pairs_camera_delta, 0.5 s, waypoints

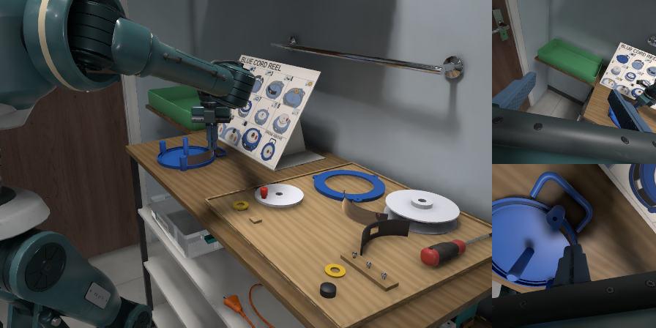R -100 -56 1239, 0 94 33, 100 3 -8, 2. L -593 -429 1172, 58 8 81, 78 25 -58, 110. Base. Camera 459, 0 -93 -38

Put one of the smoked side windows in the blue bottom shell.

R: position x=+0 y=+0 z=+0 rotation rx=-0.5 ry=-0.5 rz=-0.2 grip=+16 | L: position x=+0 y=+0 z=+0 | base forward=+0 left=+0 turn_left=+0.0
